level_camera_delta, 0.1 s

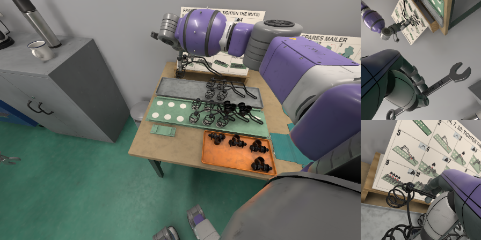R 27 356 594, 7 99 11, 55 -13 82, 83, tips 14 -4 124, 24 99 125, 6 90 126, -10 43 56. L -509 318 121, -50 0 87, -87 -1 -50, 7, tips 14 -37 125, 22 -59 126, 4 -60 126, -10 -41 66. Base. Head -30 55. Camera 558, 0 82 58, 100 0 0

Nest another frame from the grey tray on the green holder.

R473496454500500500485t504550495i498470501m501486499r500499501 L500500500500500500493t502483494i499509497m500508497r500500499 B500500500
